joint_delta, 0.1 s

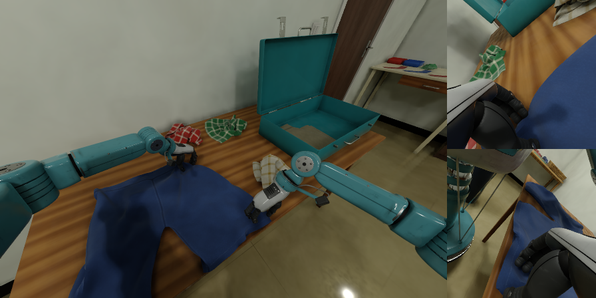R joints 72 31 -71 90 97 -75 -66, 461 -73 16, 0 0 -100, -44 90 0, 35, tips 15 22 125, 21 72 125, 4 72 125. L joints 79 44 -78 80 69 -45 8, 643 236 16, 1 1 -100, -88 48 0, 36, tips 15 -21 124, 21 -73 126, 4 -73 125. Torso joints 208. Base. Head 9 40. Camera 194 13 511, 76 11 -64, 15 -99 0

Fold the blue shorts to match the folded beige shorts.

R499499498498498500499499t501502500i500498500m500497501 L498499499497500503498499t500498500i500503500m500503500 B500500500
